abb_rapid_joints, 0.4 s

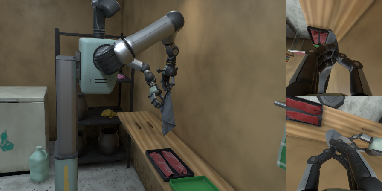R joints 125 3 -114 94 -59 33 76, 497 64 396, 0 10 -100, -30 95 9, 0, tips 0 -5 144, 23 -3 144, 0 9 149, -23 0 144. L joints 86 68 -105 110 -36 19 -34, 510 190 249, 15 -68 -71, 98 21 1, 0, tips 0 6 143, 23 -6 144, 0 -11 147, -23 -6 145. Torso joints 930. Base. Camera -122 -1311 691, 31 92 -23, 95 -30 6
T_ROB_R: MoveAbsJ [124.5,3.0,-114.2,93.8,-58.9,32.6,76.5], vmax, fine, tool0;
T_ROB_R: g_MoveTo 0.0;
T_ROB_R: Set_thumb [0.0,-5.3,144.2];
T_ROB_R: Set_index [23.0,-3.5,144.2];
T_ROB_R: Set_middle [0.0,9.5,148.9];
T_ROB_R: Set_ring [-23.0,-0.4,144.4];
T_ROB_L: MoveAbsJ [85.6,67.8,-105.0,109.6,-36.2,18.5,-33.9], vmax, fine, tool0;
T_ROB_L: g_MoveTo 0.0;
T_ROB_L: Set_thumb [0.0,6.4,142.8];
T_ROB_L: Set_index [23.0,-6.1,144.5];
T_ROB_L: Set_middle [0.0,-11.0,146.9];
T_ROB_L: Set_ring [-23.0,-5.9,144.7];
Set_torso [930.0];
Set_base [0.0,0.0,0.0];

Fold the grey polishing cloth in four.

T_ROB_R: MoveAbsJ [125.1,1.9,-118.1,94.8,-54.2,32.3,64.0], vmax, fine, tool0;
T_ROB_R: Set_thumb [0.0,2.0,140.8];
T_ROB_R: Set_index [23.0,-3.2,144.2];
T_ROB_R: Set_middle [0.0,-1.8,144.6];
T_ROB_R: Set_ring [-23.0,-0.1,144.9];
T_ROB_L: MoveAbsJ [91.4,66.3,-106.7,109.9,-44.4,16.3,-34.5], vmax, fine, tool0;
T_ROB_L: g_MoveTo 0.1;
T_ROB_L: Set_thumb [0.0,2.0,140.6];
T_ROB_L: Set_index [23.0,-5.8,144.3];
T_ROB_L: Set_middle [0.0,-4.5,144.6];
T_ROB_L: Set_ring [-23.0,-6.1,144.3];
Set_torso [931.6];
Set_base [0.0,0.2,0.0];
